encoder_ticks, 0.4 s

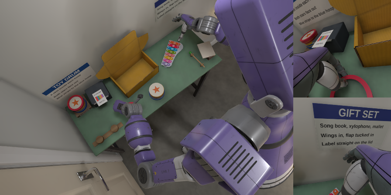R joints 37 39 -26 105 13 -60 80, 563 -231 173, 35 36 -87, 82 -57 9, 96, tips 15 -15 121, 21 109 122, 4 109 124, -12 110 120. L joints 34 38 -37 91 9 -58 67, 493 258 15, 3 -11 -99, -91 -42 2, 3, tips 15 -38 125, 22 -56 126, 4 -56 125, -13 -51 122. Torso joints 481. Base. Camera 141 299 1065, 28 -15 -95, -69 -72 -8
2468,2496,1750,3246,2199,1365,2953,96,15,-15,121,21,109,122,4,109,124,-12,110,120,2431,2477,1630,3080,2153,1389,2808,3,15,-38,125,22,-56,126,4,-56,125,-13,-51,122,481,0,0,2048

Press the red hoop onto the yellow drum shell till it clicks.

2468,2496,1750,3248,2199,1364,2953,96,15,-16,121,21,109,122,4,110,124,-12,110,120,2439,2502,1627,3136,2172,1343,2817,0,17,-59,117,20,-43,121,4,-51,123,-12,-48,121,481,0,0,2048
